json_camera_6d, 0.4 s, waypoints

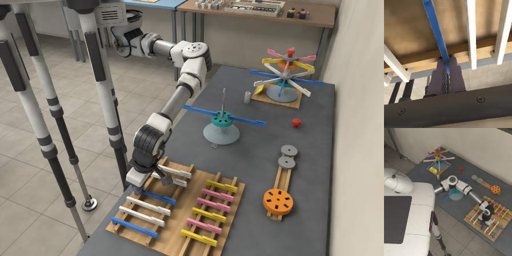R -164 190 893, -24 70 67, -39 56 -73, 7. Base. Camera 1538, -1 -79 -61
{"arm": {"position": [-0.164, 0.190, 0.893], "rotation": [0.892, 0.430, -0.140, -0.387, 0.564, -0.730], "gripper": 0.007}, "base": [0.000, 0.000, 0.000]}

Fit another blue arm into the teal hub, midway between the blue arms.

{"arm": {"position": [-0.147, 0.147, 0.869], "rotation": [0.923, 0.379, -0.069, -0.298, 0.588, -0.752], "gripper": 0.000}, "base": [0.000, 0.000, 0.000]}
